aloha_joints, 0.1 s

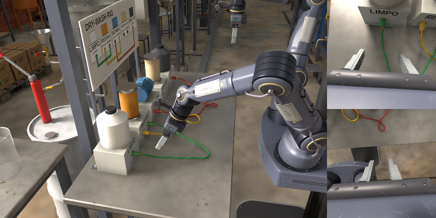R joints -20 -10 -12 92 -22 98 4, 319 -310 1215, 2 0 -100, 0 -100 0, 32. L joints 20 30 31 104 -64 38 46, 556 209 984, 47 -1 -88, -2 -100 0, 80. Torso joints 529. Base. Camera 329 1026 1623, 22 -83 -51, -97 -23 -5
[0.343, 0.527, 0.537, 1.807, -1.117, 0.664, 0.810, 0.73, -0.347, -0.176, -0.215, 1.610, -0.387, 1.713, 0.078, 0.29, 0.529, 0.000, 0.000, 0.000]

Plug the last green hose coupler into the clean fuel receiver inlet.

done
